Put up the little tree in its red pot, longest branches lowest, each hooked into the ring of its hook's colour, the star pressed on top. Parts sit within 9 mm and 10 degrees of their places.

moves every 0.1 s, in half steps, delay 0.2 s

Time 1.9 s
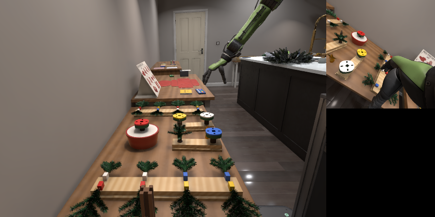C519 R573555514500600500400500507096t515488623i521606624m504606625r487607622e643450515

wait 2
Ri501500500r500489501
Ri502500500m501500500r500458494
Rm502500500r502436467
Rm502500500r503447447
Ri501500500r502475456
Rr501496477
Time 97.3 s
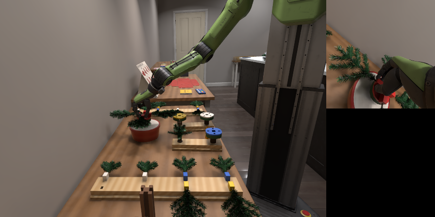C519 R469580458496599516401495509015t516531624i524561626m507561625r490543555e550511493

Ri499503500r500500507
Rr500499506
R502496499
R502486499501500502500r500499503
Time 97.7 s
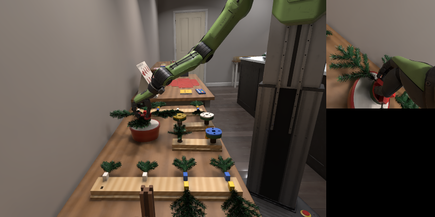C519 R469580458496599516401495509024t516527624i524567626m507566625r490542562e550511493

R500474500503500503500
R502468499503502503500r500500501
R506466500503504503500t499496500i500503499m500504500
R518462505504508502500t499488500i500512499m500512500
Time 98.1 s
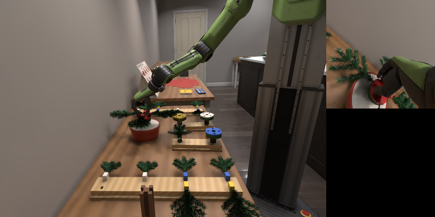C519 R469577458495598517401494509024t516527624i523567626m507566625r490541565e550510495

R536460511507514499500t500480500i500520500m500520500
R561468521510522494500t500475500i500525500m500525500
R580478531512526492500t500477500i500522500m500522500
R597490540512530489500
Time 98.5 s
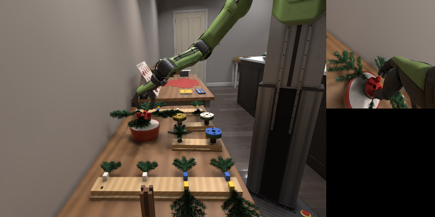C519 R474569459496598521402493516053t515513625i524581626m507581625r490540566e550508499

R602500546512532489500
R600514550509532489500
R597528553506534492500
R592544553500536497500
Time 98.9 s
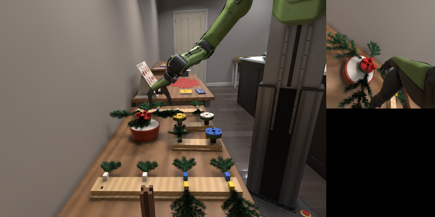C519 R494567468508596528407497537090t515494625i524599625m507599625r490540566e555507506

R583556552496538501500
R569560546493536504500
R556558536491534505500
R537550524490526506500
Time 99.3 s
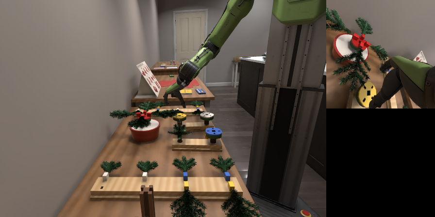C519 R513576479516596524420499560090t515494625i524599625m507599625r490540566e564508512

R522540513491520505500
R510524505
hold
R500500500500500500500
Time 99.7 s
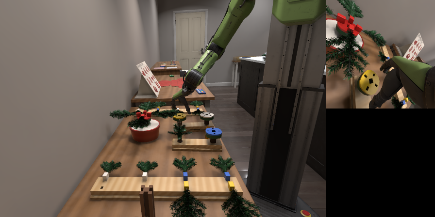C519 R520586484516598515432500573090t515494625i524599625m507599625r490540566e571510513

R500500500
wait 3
R491506492500502500500
R484514485499502498500
R483524483497502497500
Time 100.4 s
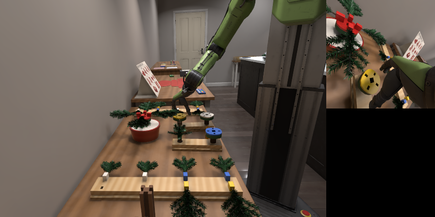C519 R520587484516598514432500573090t515494625i524599625m507599625r490540566e571510513

R487528488497502497500
R492526494497500497500
R496520498
R500512500499500498500
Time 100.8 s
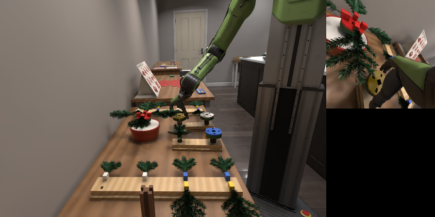C519 R516592481518598512433503574090t515494625i524599625m507599625r490540566e570513507

hold
hold
Rt500503500i500496500m500496500
R500500500t500504500i500495500m500495500
Ri500495500
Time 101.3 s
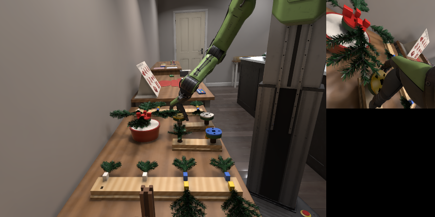C519 R516594480519597512433504574090t515494625i524599625m507599625r490540566e570514506

Rt500503500i500495500m500495500
Rt500503500i500495500m500495500
Rt500503500i500495500m500495500
Rt500503500i500495500m500495500
Rt500503500i500495500m500495500
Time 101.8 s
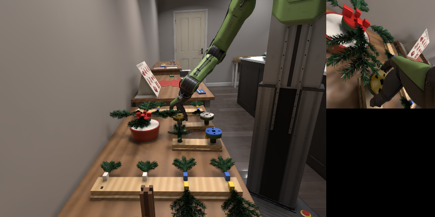C519 R516594480519597512433504574077t515499625i523591625m507592625r490540566e570514506

Rt500503500i500495500m500495500
Rt500503500i500495500m500495500
Rt500503500i501500500m500495500
Rt500501500i500499500m500499500
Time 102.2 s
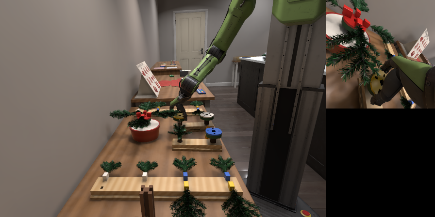C519 R516594480519597512433504574068t515503625i523586625m507586625r490540566e570514506

Rt500509500i500496500m500496499r500500498
Rt500515500i499492500m499493499r500500497
R502498499t501517500i499491500m499492499
R502488499501500502500t501518499i499490499m500490498r500500497
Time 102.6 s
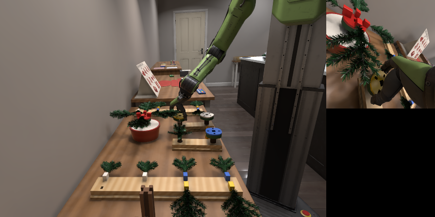C519 R516594480519597512433504574066t515504625i524585625m507585625r490540566e570514506

R502478499r500500497
R503474497503500503500
R503472497r500501497
R502470499503500503500
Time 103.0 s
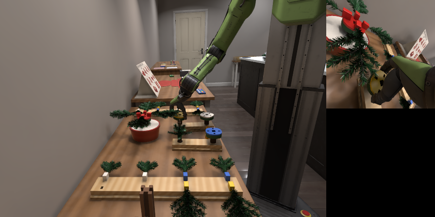C519 R516592480518598512433503574063t515505625i523584625m507584625r490541562e570514507

R498470501504500502500
R495466515514500498500r500501497
R485462529522502494500
R460454533526502493500
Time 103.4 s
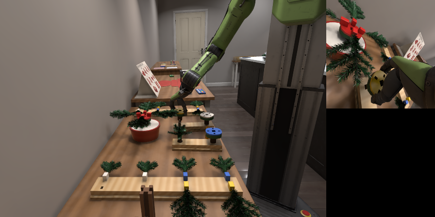C519 R516586480516598514433500574063t515505625i523583625m507583625r490541559e569512509

R436448524526504493500
R416442507522506494500
R407442488514506495500
R407446464502504499500
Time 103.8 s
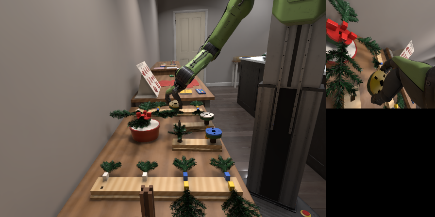C519 R509576487520593531434490574063t515505625i523583625m507583625r490542556e561510507

R411452448493500501500
R414456442488500505500
R416458446485502508500
R424464453485502508500
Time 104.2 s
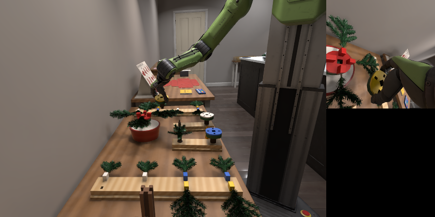C519 R490566481523591533436489576063t515505625i523583625m507583625r490542556e548509496

R435472459485502508500
R454486463488502505500
R474500467489502502500
R489506478
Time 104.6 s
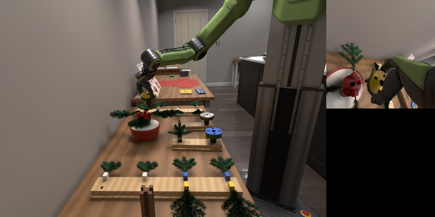C519 R473558470519595523438494578063t515505625i523583625m507583625r490542556e539506485

hold
R500500500
hold
hold
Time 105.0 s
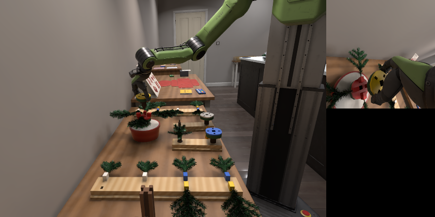C519 R470559465519596518438498579063t515505625i523583625m507583625r490542556e537506480

hold
hold
R495510494497500500500
R491520489496500498500
R495528491496498498500
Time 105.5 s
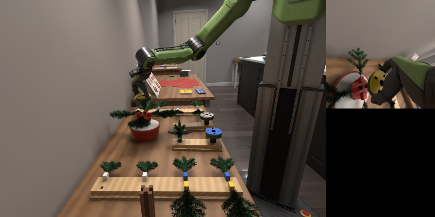C519 R470559465519597518438497579063t515505625i523583625m507583625r490542556e537506480

R499532496496498498500
R501530502497500500500
R500524503
R501516502498500501500
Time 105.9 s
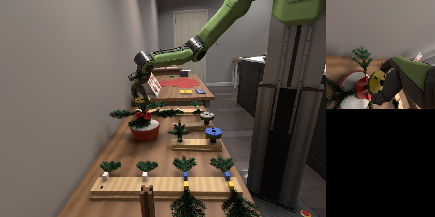C519 R469564464520597515438501578063t515505625i523583625m507583625r490542556e537506477

R500510500
R500512500498500501500
R500514500
R500510500
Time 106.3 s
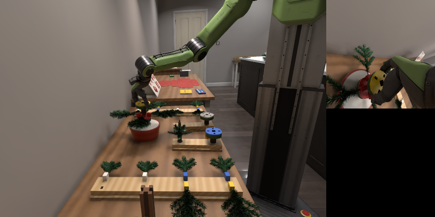C519 R469568464520597513438502578063t515505625i523583625m507583625r490542556e538507477

hold
R502500499500500500500
hold
hold
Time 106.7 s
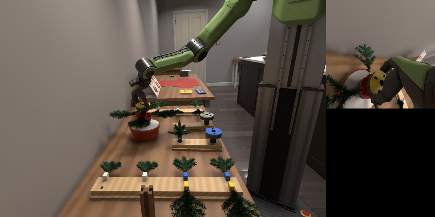C519 R468570464519597513438502578063t515505625i523583625m507583625r490542556e538507476

R500498500
hold
Rt500518499m499492499r500501500
R500498500
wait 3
